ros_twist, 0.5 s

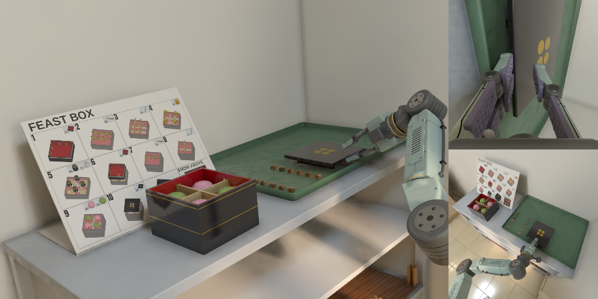R 806 -70 48, 84 -1 -54, 54 0 84, 24. Base. Camera 83 1056 458, 71 -65 -28, -69 -72 -10

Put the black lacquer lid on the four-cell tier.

twist: {linear: {x: 0.049, y: -0.001, z: -0.002}, angular: {x: 0.00, y: -0.16, z: 0.00}}
gripper: {position: 0.024}
cmd_vel: {linear: {x: 0.000, y: 0.000}, angular: {z: 0.000}}
